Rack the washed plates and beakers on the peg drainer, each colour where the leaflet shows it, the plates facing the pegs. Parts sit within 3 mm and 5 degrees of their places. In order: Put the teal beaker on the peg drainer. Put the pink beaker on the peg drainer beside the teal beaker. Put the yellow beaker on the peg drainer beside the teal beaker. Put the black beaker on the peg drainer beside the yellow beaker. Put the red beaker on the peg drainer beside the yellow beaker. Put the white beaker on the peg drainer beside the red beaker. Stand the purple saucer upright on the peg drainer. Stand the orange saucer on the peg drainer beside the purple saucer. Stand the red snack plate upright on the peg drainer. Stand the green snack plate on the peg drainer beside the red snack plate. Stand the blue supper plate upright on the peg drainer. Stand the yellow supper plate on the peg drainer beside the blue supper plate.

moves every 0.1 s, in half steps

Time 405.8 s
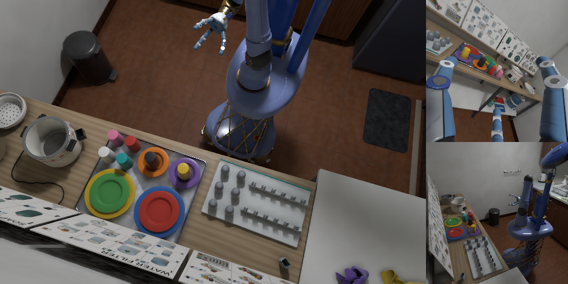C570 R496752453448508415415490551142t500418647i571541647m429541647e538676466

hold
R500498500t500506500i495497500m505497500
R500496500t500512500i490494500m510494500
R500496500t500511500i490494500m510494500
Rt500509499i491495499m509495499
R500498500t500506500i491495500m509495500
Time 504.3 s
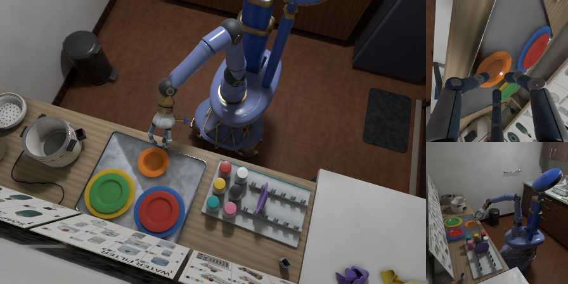C570 R447796359480576438469435431031t500476647i520512646m479512647e522729447

R464510517500492516500
R483506506
R494502503500500502500
hold
hold
hold
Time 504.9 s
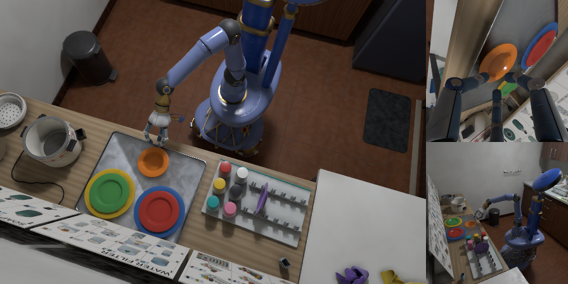C570 R444797360477575437474433430031t500476647i520512646m479512647e520729447

hold
R496508482502500500500
R490518465506500499500
R483528448510500497500
R480532440512500497500
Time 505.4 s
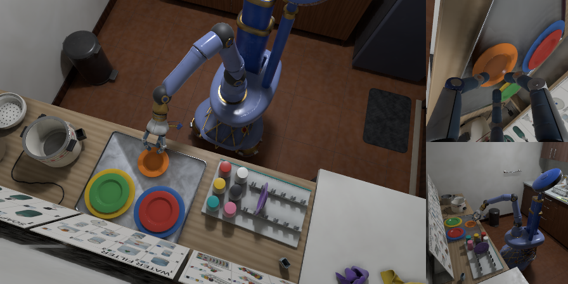C570 R441802352479578441473438427031t500476647i520512646m479512647e514731444

R483538446510500497500
R487536461506500497500
R494530481
R500524496
R508514519
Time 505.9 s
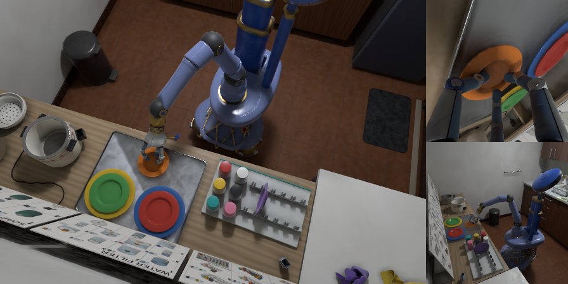C570 R439810345480581444472441424031t500477646i520512646m479512647e504735437

R513504537
R516500544
R515498542
R512484531498500500500t500497501
R509472523492500503500
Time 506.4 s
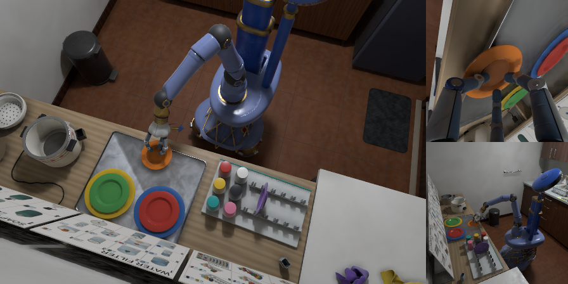C570 R443808355479580443473439425032t500476647i520512646m479512647e511731443

R520478548481498506500t500499500
R532496579471498510500
R527524569467500512500t500501500
R511546541473500511500
R500538514485500506500
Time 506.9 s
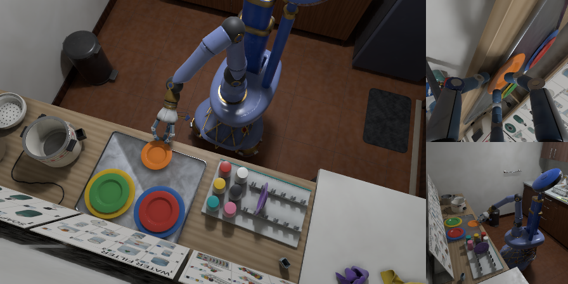C570 R448812369473563427479422441031t500476647i520512646m479512647e524728449

R495514495
R488502469
R484500454502500500500t500503500i498499500m503499500
R489500463511500495500t500505500i496498500m505498500
R496498482523500491500t500505500
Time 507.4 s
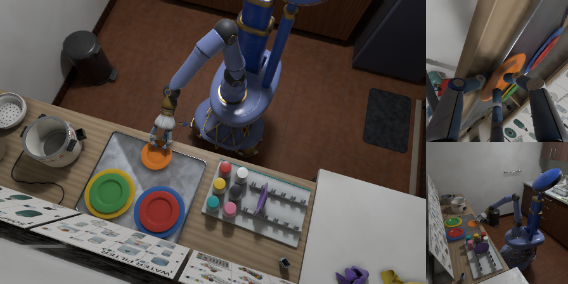C570 R445813361475566429477425438025t500480647i518511646m482511647e517729447

R497498492529500490500t500500499i496498500m504497500
R497500494527500491500t500498500i496497500m504497500
R496500499517502494500t500498500m504497500
R498498500i496497500m505497500
Ri496498500m505497500
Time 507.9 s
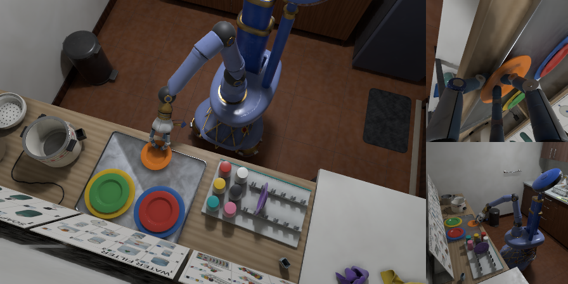C570 R445813361479578441474437427017t500479647i513507647m488507647e515730445

Ri496498500m505497500
Ri496498500m505497500
Ri496497500m505497500
Ri496497500m505497499
Ri495497500
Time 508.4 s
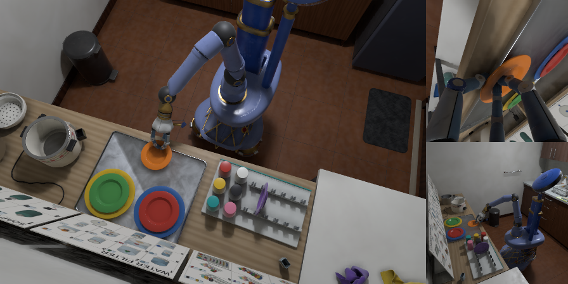C570 R445813361479578441473437427010t500478647i508505647m494504648e515730445

R500498502i497498500m502498499
R500490502t500514494i484491489m517490488
R500480500t500526486i471483473m531482472
R502464500501502496500t500533479i464479460m538478458
R504448500503506492500t500527482i465481462m537480460
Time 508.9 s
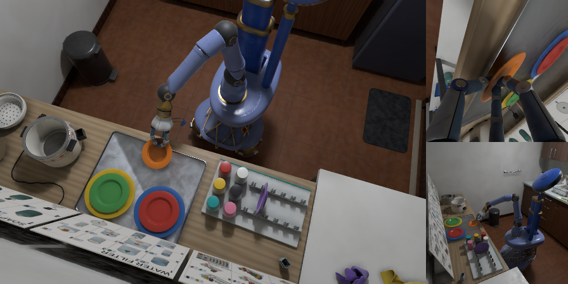C570 R445807361479578441471438427000t500487643i505501645m496501645e517730446

R513428494502512486500t500525484m537480461
R527414489503516477500t500524484
R544412484505520473500
R560416478504522471500
R573422473502524469500
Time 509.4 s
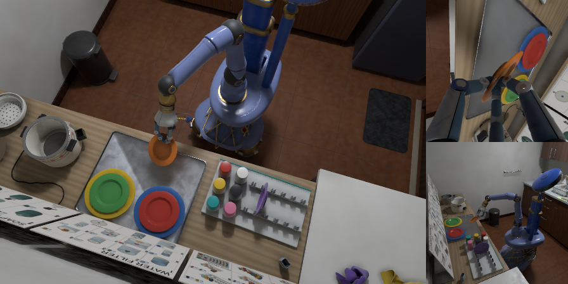C570 R454787358486583446450447432000t500488642i505501645m496501645e523729446

R579430470502524468500
R587436467504524467500
R590440465504522467500
R592446462502522469500
R594452460502524468500
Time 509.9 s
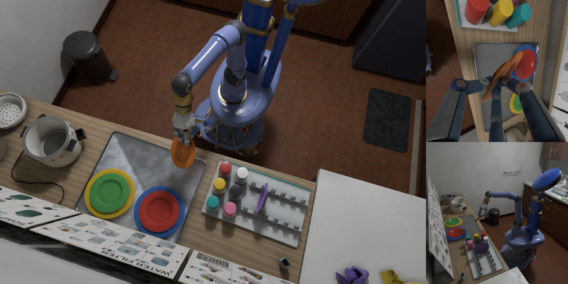C570 R480769348500587450421470447000t500488642i505501645m496501645e526728445

R596456460504524467500
R594460460504522467500
R596464458502522469500
R597468456502524469500
R599474453502524468500
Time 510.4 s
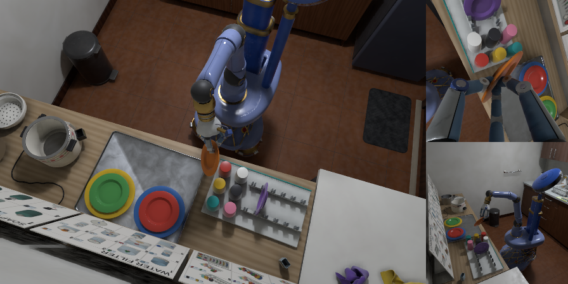C570 R507760337515586452406497466000t500488642i505501645m496501645e525729441

R597480450502524468500
R594486448502524469500
R594496446502524469500
R589508441500524468500
R583524437500524468500e486510466
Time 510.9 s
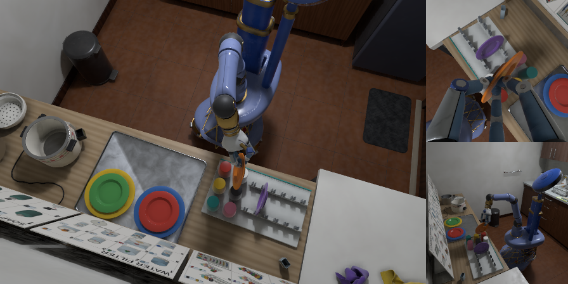C570 R532759322528582449404525488000t500488642i505501645m496501645e522731433

R569542435502524468500e483512464
R552556435502522469500
R533566443501520472500
R515564456499518476500
R501546472500514484500
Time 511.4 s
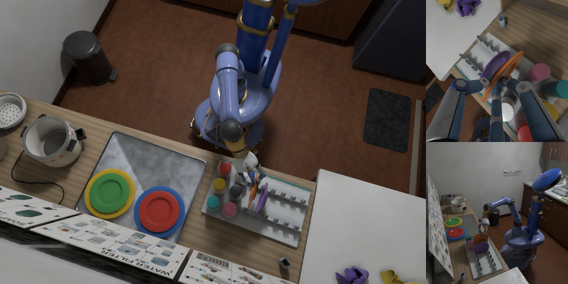C570 R543773309538575446412547505000t500488642i505501645m496501645e519735423

R496526484499508492500
hold
R498502500
hold
hold
hold
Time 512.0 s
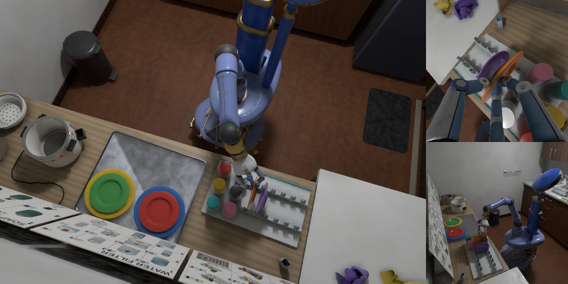C570 R543776307538574444414550508000t500488642i505501645m496501645e518735423

R500502500
R500506500
R500510500500502500500
R498512500
R500510500500502502500
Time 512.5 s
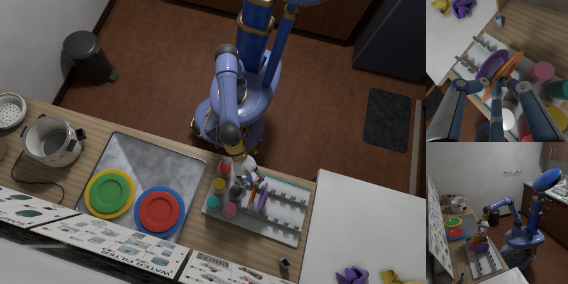C570 R543779306538574444414550508000t500488642i505501645m496501645e518735423

R500510500
R500520500
R498530500
R498522500
R500506500
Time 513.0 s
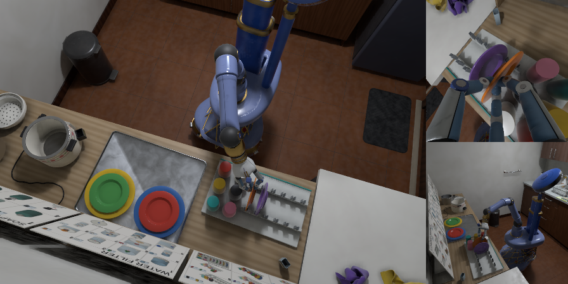C570 R542784306537574444414550509000t500488642i505501645m496501645e518735423

hold
hold
hold
R498510502500502496500
R498522502497502492500
R496524502497500492500
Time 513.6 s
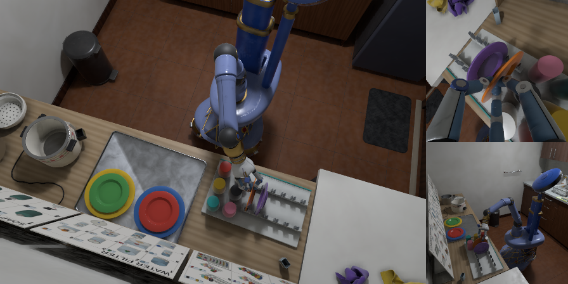C570 R543786306538573443415552509000t500488642i505501645m496501645e517735423

R494522503497500494500
hold
R498506500
hold
R500506500
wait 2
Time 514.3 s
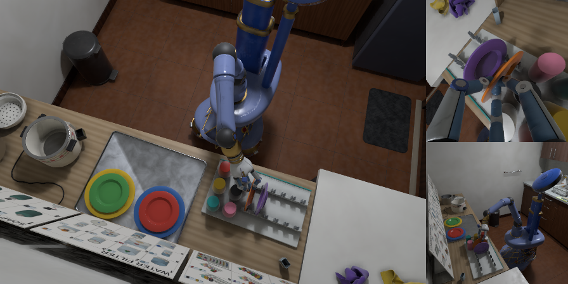C570 R542788307540571442417555509000t500488642i506501645m496501645e516735424

R504506498502500504500
R508506497503500506500
R509506495503500506500
R507508495503500506500t500524485i465482464m535481462
R506508497503500506500t500518491i473487476m527486475
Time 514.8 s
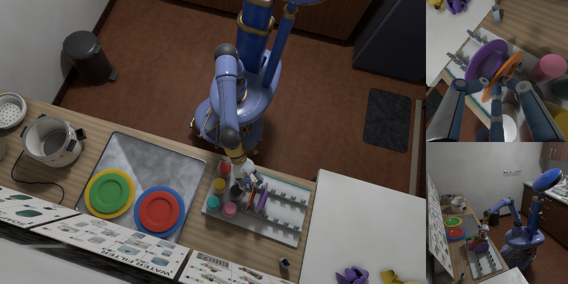C570 R543788306538573443415551509000t500487642i506501645m497501645e517735423

Rt500505499i493498493m506498493
Rt500495504i508507501m490507501
Rt500494504i510508502m488508502
Rt500495503
hold
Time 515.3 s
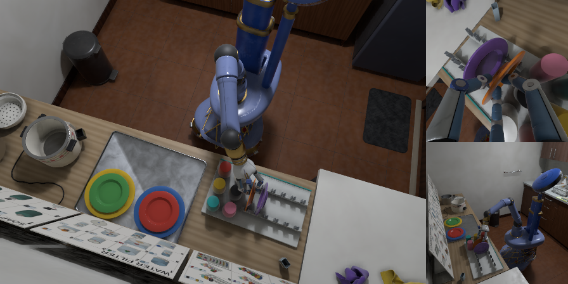C570 R543789306537574444414550510017t500482647i514508646m487508646e518735423

Rt500499500m497502500
Ri502501500m498502500
R498498500t500494500i506504500m493504500
Rt500492500i507505500m493504500
R496500500i506504500
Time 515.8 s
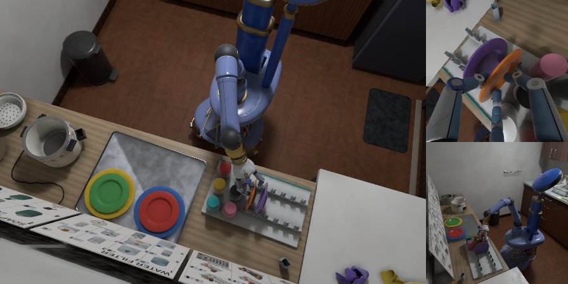C570 R543789306536574444414550510033t500475647i521512647m479512647e518735423

R496498502
R499494506m498501500
R503484510
R506470515
R508456519t500503500i498498500m502499500
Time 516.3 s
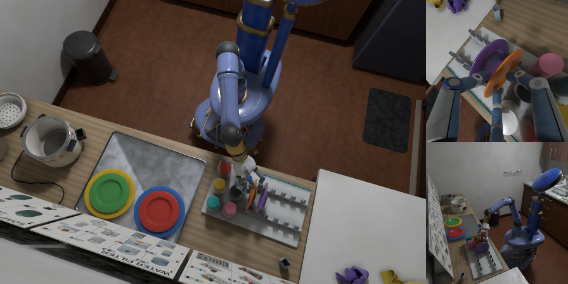C570 R543786308536574444414550510038t500473647i523514647m477514647e519734425

R509446523t500506498i493496498m507496498
R509442521t500503500i498499500m502499500
R506456513t500506498i493496497m507496497
R503474506t500499501i502501501m499501501
hold
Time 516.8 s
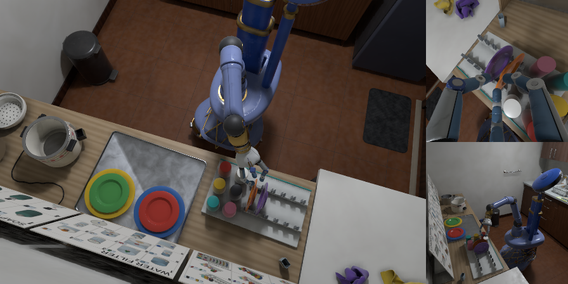C570 R545773313536574444414550510027t500478646i518511646m482511646e522732429

Rt500497501
R500500500
Rm499500500
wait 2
B502497500
B510488500
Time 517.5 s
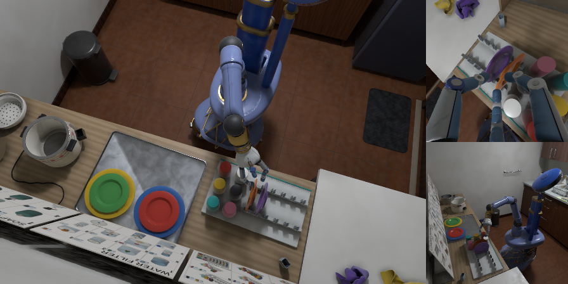C570 R545773313536574444414550510032t500476647i521512647m479512647e522732429

B520476500
B528466500
B533460500
B534459500
B532461499
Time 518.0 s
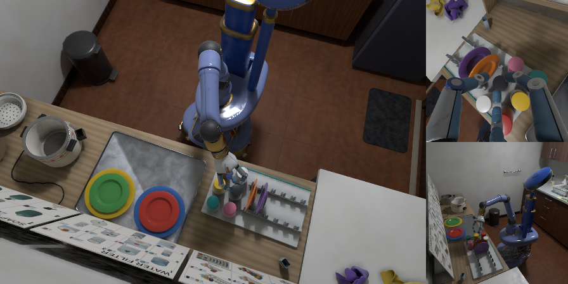C570 R522774307536574444414550510032t500476647i521512647m479512647e499732423

B526468499
B518479500
hold
R502498500500500500500
R502498502
